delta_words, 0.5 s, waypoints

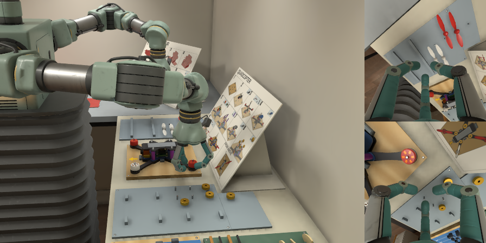R 27 521 953, -1 100 0, 39 0 -92, 33, tips 0 -25 132, 21 12 132, -21 12 132. L -87 442 1401, 0 100 0, 100 0 7, 25, tips 0 21 147, 18 -10 147, -18 -10 146. Base. Camera 572, 1 37 93, 100 -2 0

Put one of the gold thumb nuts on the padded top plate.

R right 58 down 21 near 73 ccw 23 tipright 1 close 1t500501500i501500501m499500501 L right 0 tipaway 0 open 1t500500500i500500499m500500500 B500500500
